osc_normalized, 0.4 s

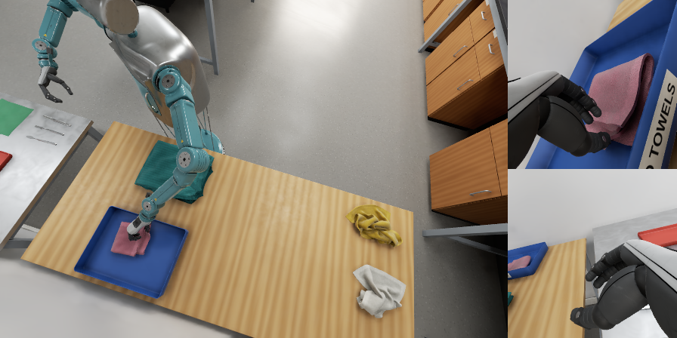R 431 -240 1041, -14 81 -58, 99 17 0, 43, tips 15 18 125, 21 76 126, 4 76 125. L 550 496 855, 22 18 -96, -98 7 -21, 25, tips 15 -27 124, 21 -66 125, 4 -67 125. Base. Camera 257 849 1887, -30 -22 -93, -73 67 7

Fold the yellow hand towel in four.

[0.000, 0.000, 0.000, 0.000, 0.000, 0.000, 0.09, 0.000, 0.000, 0.000, 0.000, 0.000, 0.000, 0.000, 0.000, 0.000, -0.115, 0.058, 0.088, -0.080, 0.114, -0.014, 0.49, 0.000, 0.000, 0.000, 0.000, 0.000, 0.000, 0.000, 0.000, 0.000, 0.000, 0.000, 0.000]
